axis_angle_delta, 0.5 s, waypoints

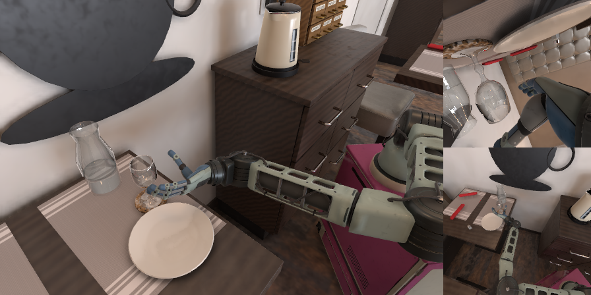R 1082 121 132, 87 -26 43, 36 91 -19, 81, tips 13 -16 100, 18 95 101, 3 96 102, -10 95 99, -24 93 82. Camera 975 587 585, -6 -77 -64, -100 7 1

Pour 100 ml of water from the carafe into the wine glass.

position: -1.6 0.1 1.2; rotation: 0.97 0.22 0.11 27.8; thumb: 0.0 0.0 0.0; index: 0.0 0.0 0.1; middle: 0.0 -0.1 0.0; ring: 0.0 0.0 0.0; little: 0.0 0.0 0.0
